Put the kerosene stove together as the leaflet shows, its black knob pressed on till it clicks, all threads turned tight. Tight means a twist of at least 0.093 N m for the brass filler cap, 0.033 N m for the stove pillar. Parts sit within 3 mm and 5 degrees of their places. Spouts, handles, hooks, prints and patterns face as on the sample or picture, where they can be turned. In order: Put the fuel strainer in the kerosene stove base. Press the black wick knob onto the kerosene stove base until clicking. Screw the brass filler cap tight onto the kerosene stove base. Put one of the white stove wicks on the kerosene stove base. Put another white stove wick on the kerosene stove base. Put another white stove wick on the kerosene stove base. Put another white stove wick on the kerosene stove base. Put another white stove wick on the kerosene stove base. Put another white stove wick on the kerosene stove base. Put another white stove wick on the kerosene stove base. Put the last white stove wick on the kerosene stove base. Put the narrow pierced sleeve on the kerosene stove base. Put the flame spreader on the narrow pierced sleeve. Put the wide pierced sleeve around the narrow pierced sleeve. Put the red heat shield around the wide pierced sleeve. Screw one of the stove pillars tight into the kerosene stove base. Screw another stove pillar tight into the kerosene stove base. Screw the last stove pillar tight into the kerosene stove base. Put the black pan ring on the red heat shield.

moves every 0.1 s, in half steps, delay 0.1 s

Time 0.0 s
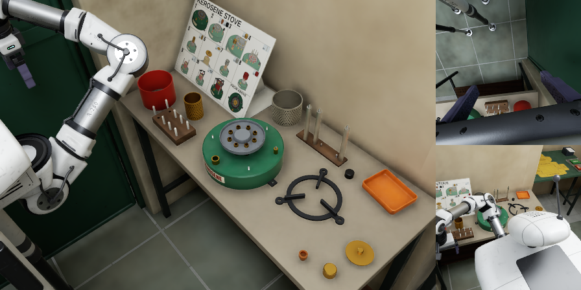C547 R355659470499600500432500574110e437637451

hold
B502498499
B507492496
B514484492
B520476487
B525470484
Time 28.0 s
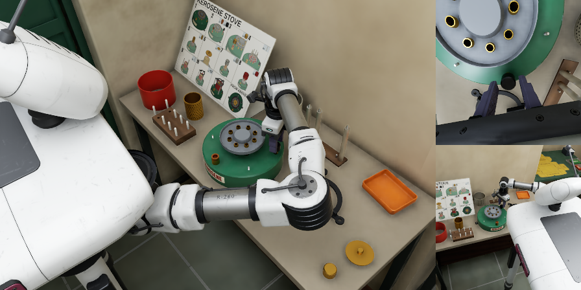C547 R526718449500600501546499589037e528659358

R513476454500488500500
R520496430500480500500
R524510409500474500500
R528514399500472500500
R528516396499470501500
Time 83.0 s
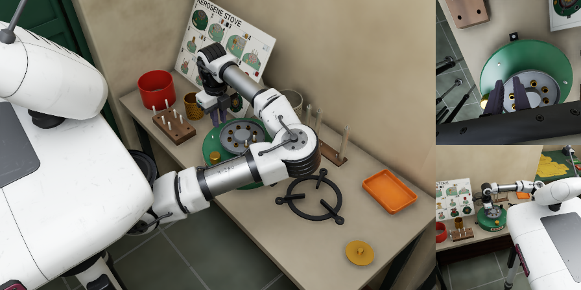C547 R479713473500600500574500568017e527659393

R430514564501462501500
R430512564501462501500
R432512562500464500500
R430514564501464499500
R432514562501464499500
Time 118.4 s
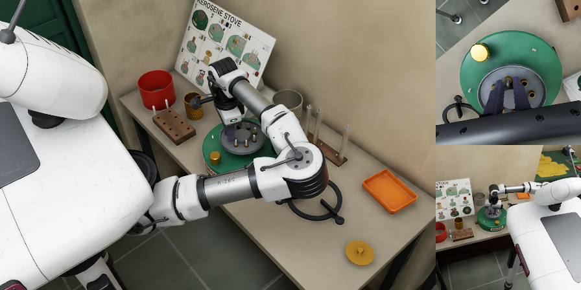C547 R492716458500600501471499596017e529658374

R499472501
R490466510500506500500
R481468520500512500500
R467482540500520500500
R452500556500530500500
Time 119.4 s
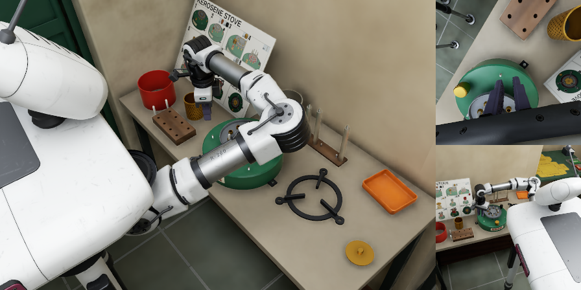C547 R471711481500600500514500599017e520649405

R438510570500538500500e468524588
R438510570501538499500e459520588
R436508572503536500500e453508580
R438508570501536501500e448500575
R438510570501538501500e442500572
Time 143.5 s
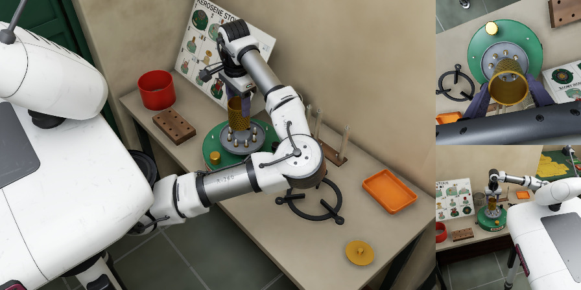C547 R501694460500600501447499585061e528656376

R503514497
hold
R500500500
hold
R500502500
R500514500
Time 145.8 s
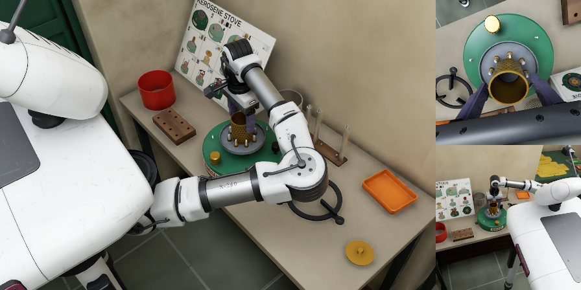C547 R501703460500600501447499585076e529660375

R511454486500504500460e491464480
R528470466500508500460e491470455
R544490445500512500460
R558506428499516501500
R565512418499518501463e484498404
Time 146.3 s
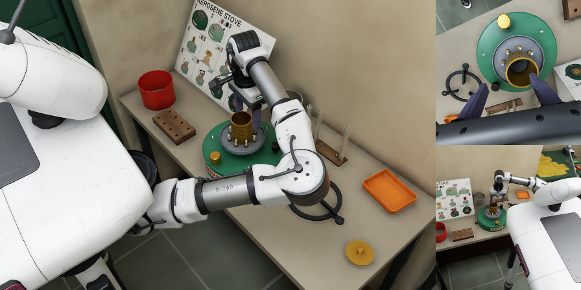C547 R508696451500600501453499588059e528657361

R566520417500518500500e473486399
R566528417500520500500e473502407
R566534420500520500500e474518417
R564538420499518499500e474526423
R564538420499518499500
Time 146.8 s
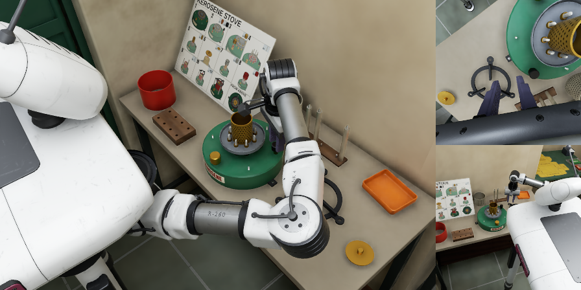C547 R528704426500600501471499596029e520659336

R564536420500520500500
R565538421500520500500
R566538420499520499500
R564538420499518499500
R564536420500518500500
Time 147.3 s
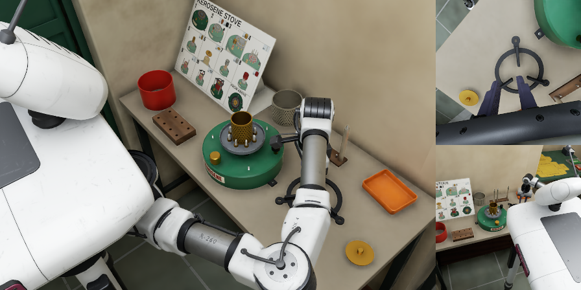C547 R546715404500600501489499599029e512667320

R565536421500520500500
R566538420499520499500
R564538420499518499500
R562536421500518500500
R555534431500516500500
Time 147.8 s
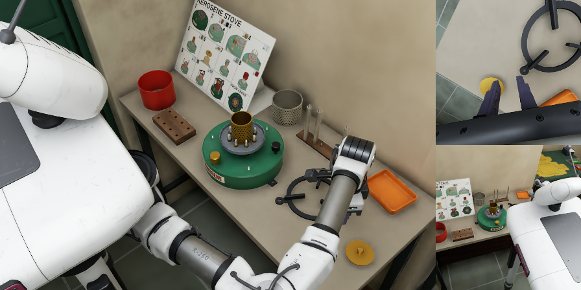C547 R564725382500600501507499600029e506673312

R546534444499514499500
R528530466499508499500
R511526486
R504516496
hold
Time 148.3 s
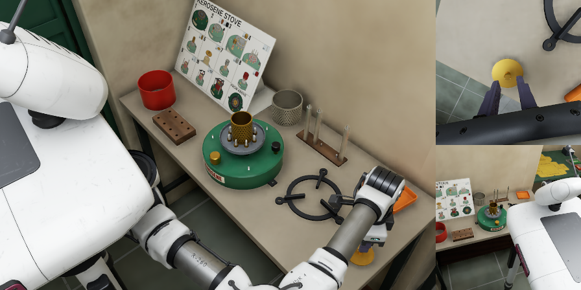C547 R571732374500600500514500599029e505676311

R500500500500502500500
hold
hold
R500508500
R499520499
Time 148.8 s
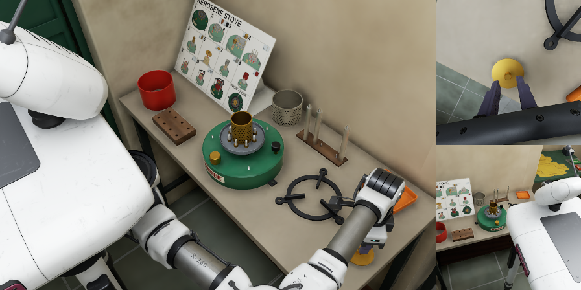C547 R571733374500600500514500599029e505676311

R499532499
R500536500
R500530500
R500522500
R500512500
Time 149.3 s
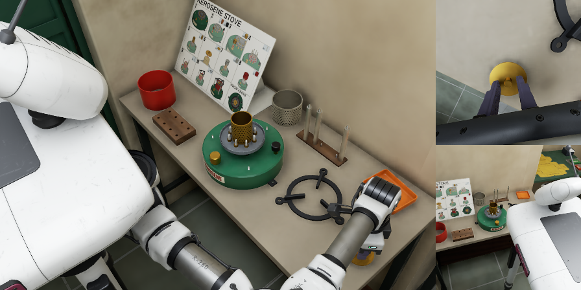C547 R571741374500600500514500599029e505680311

hold
hold
R500500500500500500480
hold
hold
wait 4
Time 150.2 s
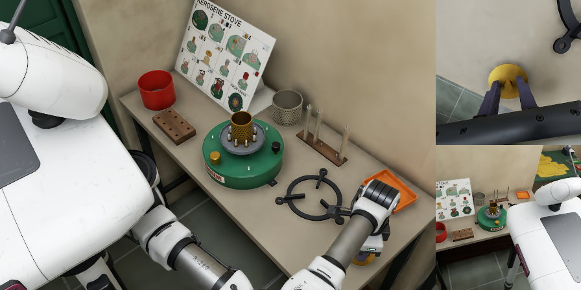C547 R571741374500600500514500599021e505681311

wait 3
R500500500500500500495
hold
hold
R500486500
R497472503
R485456519
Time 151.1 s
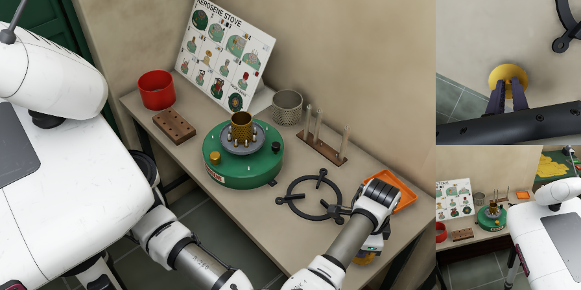C547 R571738374500600500514500599013e505679311

R471448536
R456448555
R443454570
R439456578
R438458579e522482526
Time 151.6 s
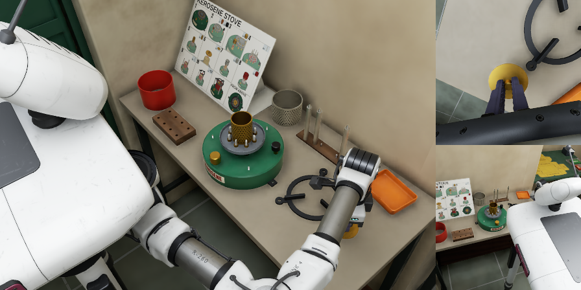C547 R558725389500600500514500599013e508672314

R439458578
R439458578
R438458579
R436458578
R438458576
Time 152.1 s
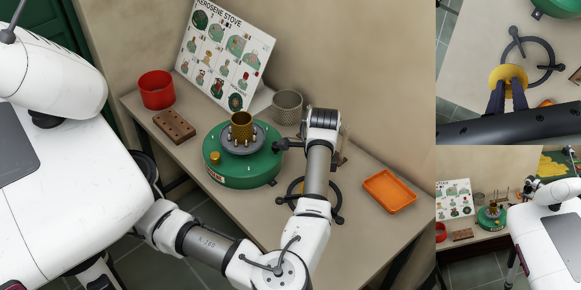C547 R541714411500600500514500599013e515665324

R439458578
R439458578
R439458578
R438458579
R438458579
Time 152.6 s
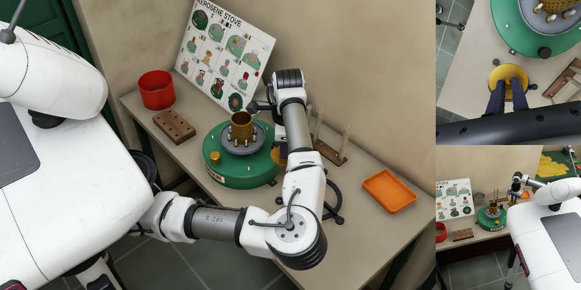C547 R522701434500600500514500599013e522655342

R439458578
R439458578
R438460576
R439462575
R449470565
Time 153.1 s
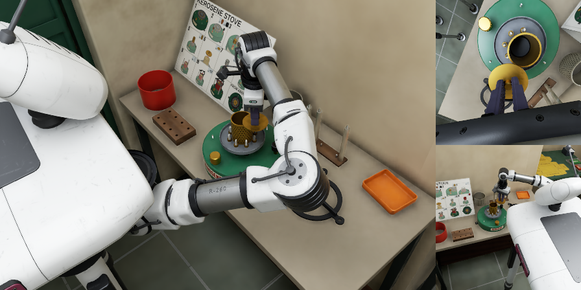C547 R507691453499600500514500599013e524646364

R461480549
R478498529
R490512513
R497512503
R500504500
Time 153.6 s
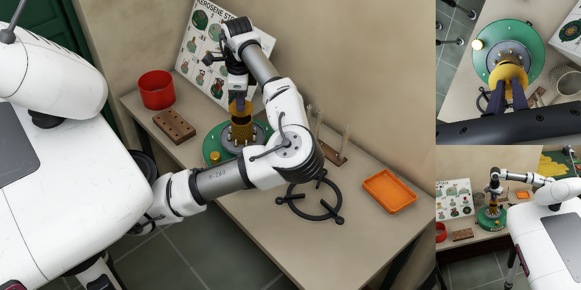C547 R501690460499600500514500599013e524644373

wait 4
R501500499
hold
hold
hold
R500508500
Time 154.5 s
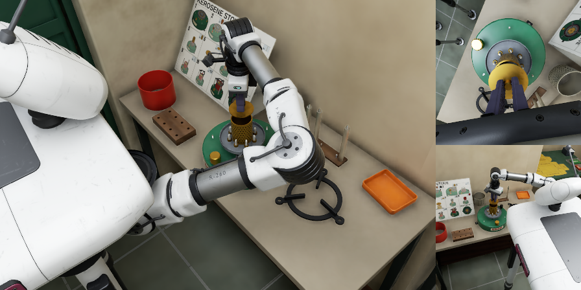C547 R501691460499600500514500599013e524644372

R500518500
R500526500
R500530500
R500526500
R500518500
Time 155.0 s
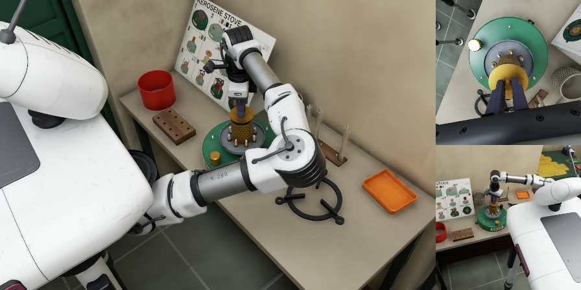C547 R501697460499600500514500599013e525647372

R500512500
R500510500500500500516
hold
hold
hold
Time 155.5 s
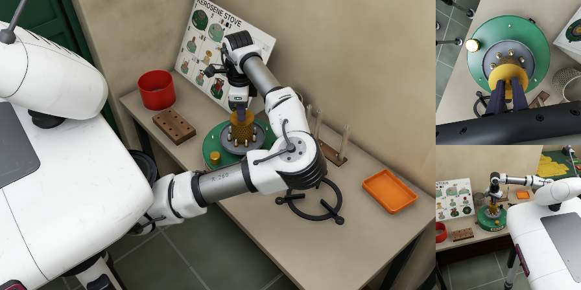C547 R501699460499600500514500599023e526648372

hold
hold
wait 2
R500488500
R501474501
R506462506500506503500
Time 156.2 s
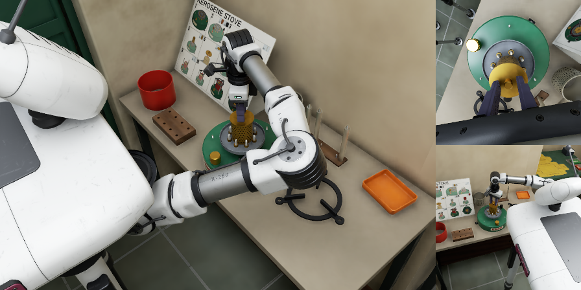C547 R501696460499600500514500599029e525647372

R510458513501516504540
R520466525503532508540
R529478539504548513540
R539482552507564515540e506516525
R548478560509574517540e508520524
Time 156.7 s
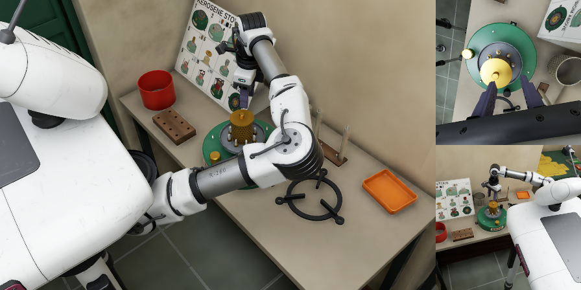C547 R509687470489599507555500584063e525646376

R552476564514578517540e503508520
R552476567517580514539e500502514
R554474568520580511500e505514518
R558476570520580508500e502510518
R561476570521582507500
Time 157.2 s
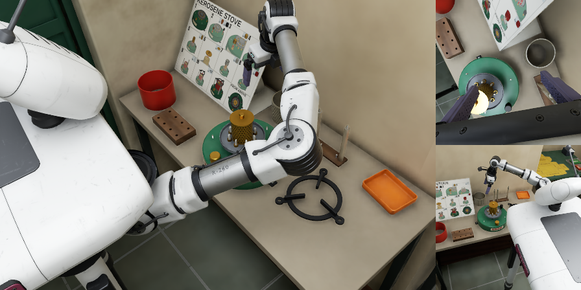C547 R524681488492595531597501523110e526648382

R561472567523580502500e495490517
R559472563523576497500e496496524
R555480558520570494500e493492527
R545494546515556495500e498504528
R533508532513542496500e502514521
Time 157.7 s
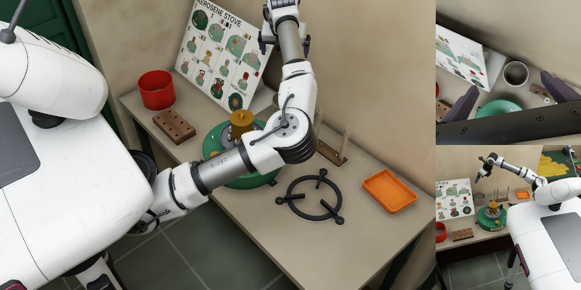C547 R537676502515588544594501465110e524647389

R520534519507526496500e504518510
R509554511504514496500
R503564506
R501566501
R501566499
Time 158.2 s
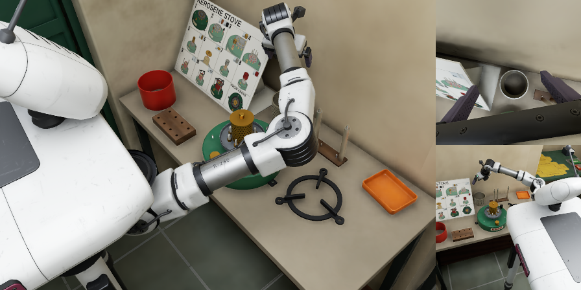C547 R540690505523586545588501453110e526653389

R499562499
R500548500
R500534500
R500518500
hold
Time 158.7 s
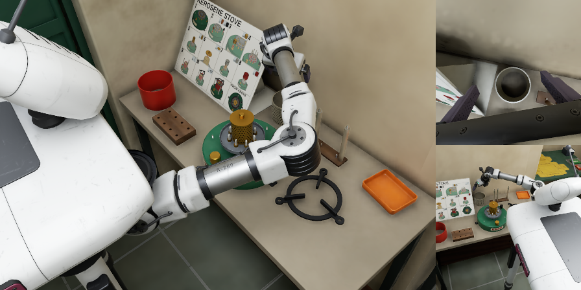C547 R540701505523586545588501453110e528658389

hold
hold
R501512499
R501526499
R500546500
R499562499
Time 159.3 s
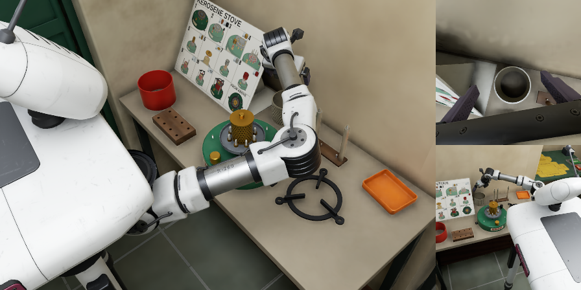C547 R541707505523586545588500453110e528661388

R499568499
R501566499
R500558500
R497550500
R499540499
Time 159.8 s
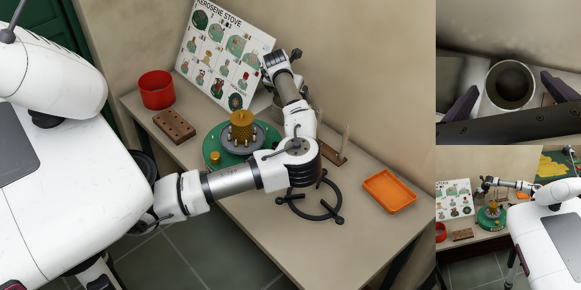C547 R541722505523586545588501453110e530668388

R500530500
R500516500
hold
hold
R500500500500500500482
hold
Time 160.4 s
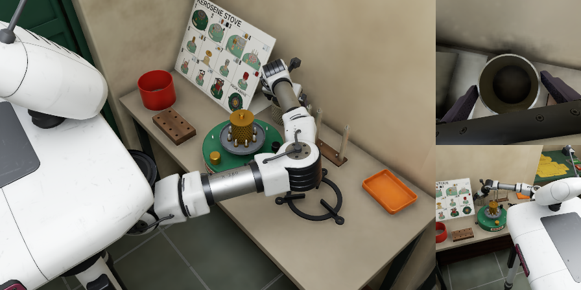C547 R540728505523586545588501453110e530671388

hold
hold
hold
hold
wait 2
R500486500500500500490
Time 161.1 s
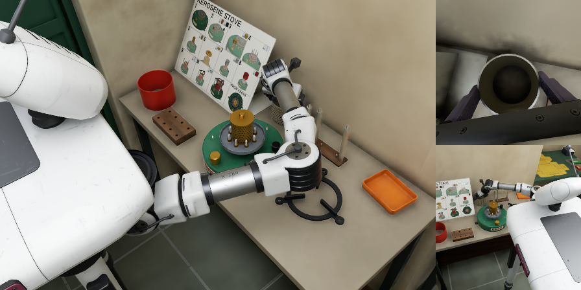C547 R540727505523586545588501453098e530671388

R500470500
R501444499
R500422500
R500404500
R499396501
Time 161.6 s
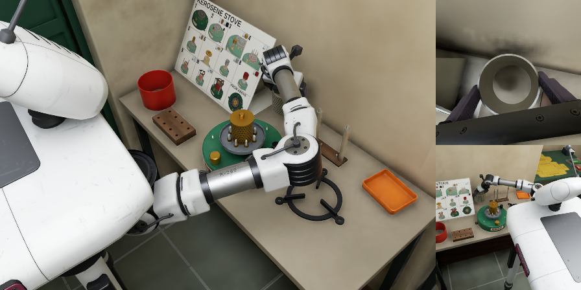C547 R540711505523586545588501453098e529663388

R500392500
R500392500
R500394500
R500394500
R500396500
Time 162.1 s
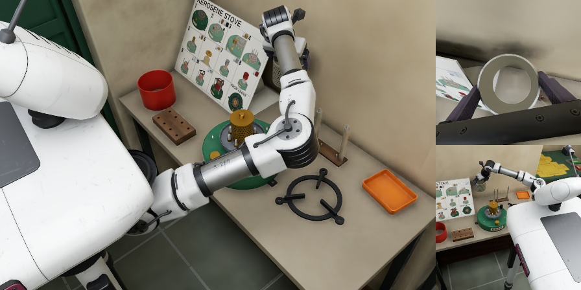C547 R540679505523586545588501453098e525649389

R497402497e486474517
R486424486500498500500e496492507
R474452469500494500500e502498480
R457482447500492500500e509500450
R441504432500490500500
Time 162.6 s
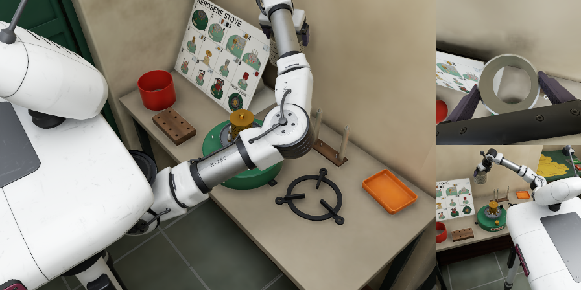C547 R533665496521586546591501458098e524646386

R434518425500488500500
R431522422499486501500
R429522421499486501500
R429522421499486501500
R429522421499486501500
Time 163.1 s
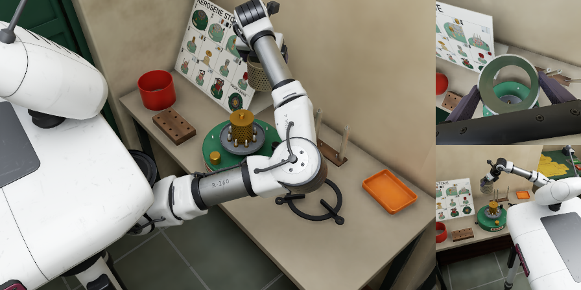C547 R514670475516586548595500469098e526649365

R432520423499486501500
R441520432499488501500
R451520444499490501500
R468522467
R484524485501496501500
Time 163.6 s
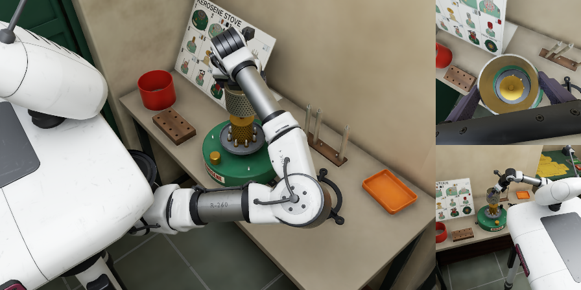C547 R501676461511587549597500477098e525654352

R496516496
hold
hold
R500512500
R500526500e504518501
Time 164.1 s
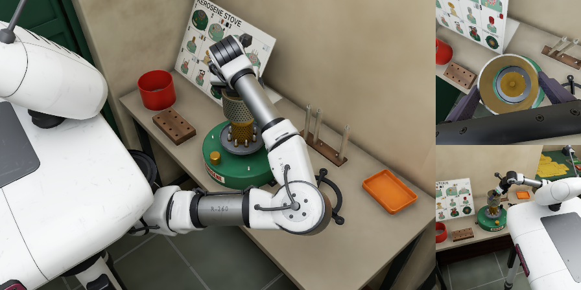C547 R501678460511586549598501478098e525656350

R500542500
R500556500
R501562499
R501560499
R500548500
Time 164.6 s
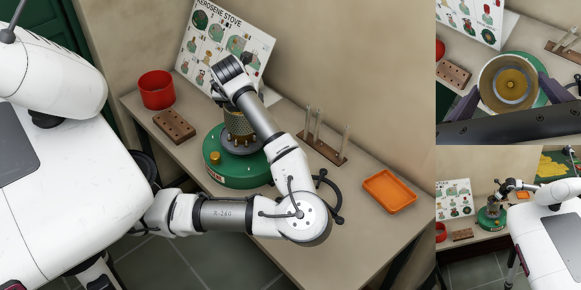C547 R502693460511586549598501478098e526663349

R499532499
R499522499
R500518500
R500522500
R500526500
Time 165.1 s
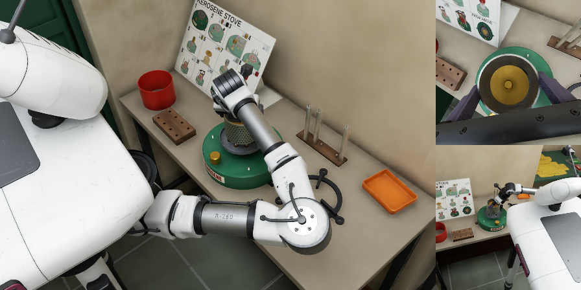C547 R502700460511586549597501478098e527667348

R500524500
R500516500499500499512
R500508500
hold
hold
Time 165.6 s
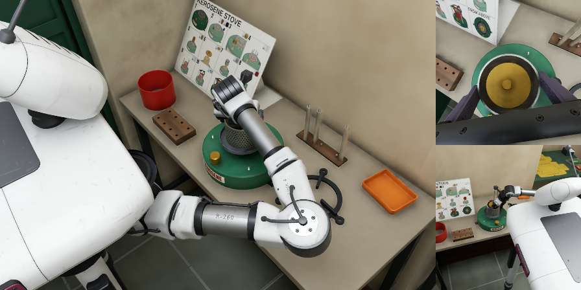C547 R502704460511587549598500478110e527668348

hold
hold
R500488500
R500474500
R497456503500498500500
R489444509497494500460
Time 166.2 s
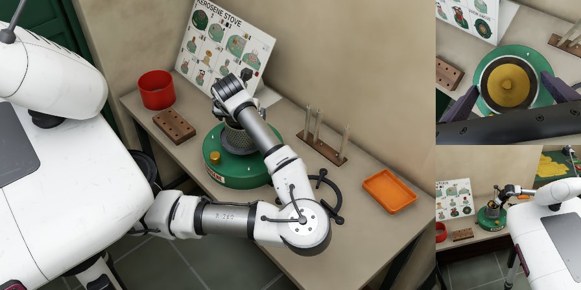C547 R501700460511586549598500478110e527665349

R471454522494486500460
R454474536493478502460
R437490551489468503500
R423498559486462500500
R418504562484458499460
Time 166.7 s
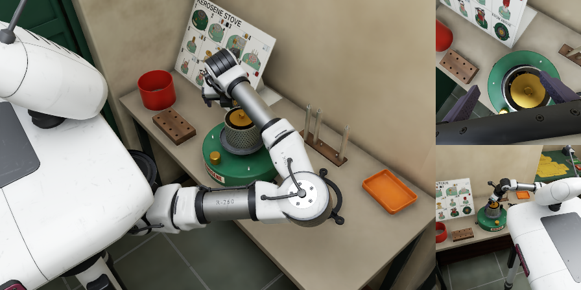C547 R490692470501590544600500498091e529658368

R418508562486458497460
R419514564487458499460e488496619
R421520562486458497460e482504619
R422524561486458495500
R422524561487458493500
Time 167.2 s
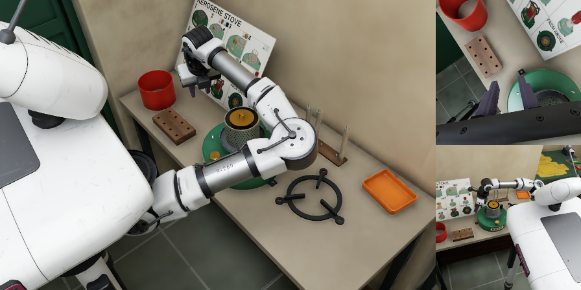C547 R465696488488596526591500541015e525656400

R422522561487458493500
R422522561490458493500
R425524561490458490500
R425524561490458490500
R425524561491458489500
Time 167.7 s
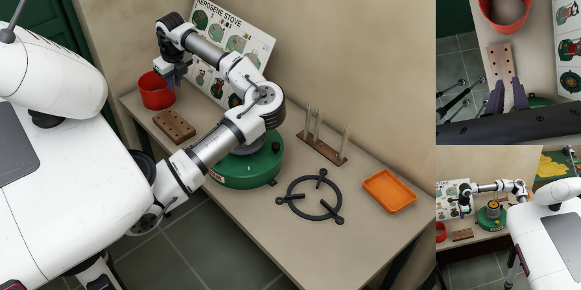C547 R446702503488599511571500571015e509657430

R426524562491460489500
R428522561494460489500
R432522559494462489500
R444522549496468490500
R457520536498476493500
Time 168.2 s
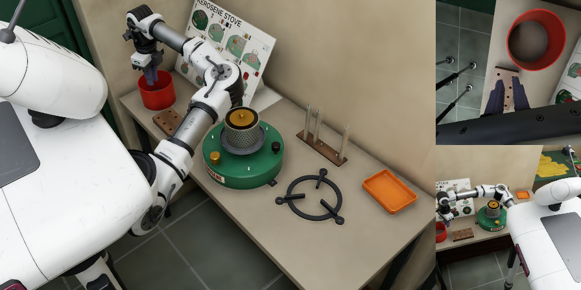C547 R425709520497600500537501593015e485659451

R476522522500486494500
R492522509500494497500
R500514503
R500504500
hold
